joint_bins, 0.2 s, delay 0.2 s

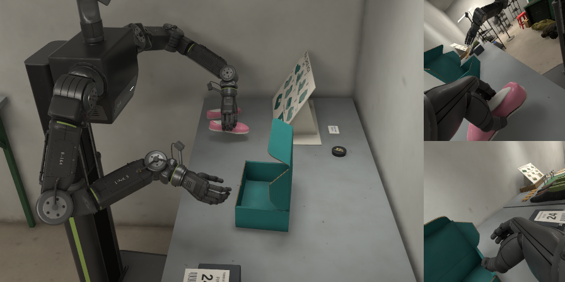R joints -9 46 -24 132 -25 -57 142, 476 -219 177, 77 50 -40, 55 -84 0, 38, tips 13 14 104, 18 65 106, 3 65 106, -10 65 102, -23 67 92. L joints 25 73 -52 100 114 -54 -78, 387 298 68, -3 -9 -100, -16 98 -8, 33, tips 12 -14 104, 18 -58 105, 3 -60 105, -11 -65 102, -23 -60 92. Torso joints 832. Base. Camera 685 -1255 990, -19 83 -53, 98 19 -5

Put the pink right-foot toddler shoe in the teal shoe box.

128 128 128 128 128 128 128 120 128 128 128 128 128 128 128 128 128 128 128 128 128 128 128 144 121 115 145 80 142 203 56 128 126 127 128 129 128 128 129 128 128 129 128 128 128 128 128 128 128 128
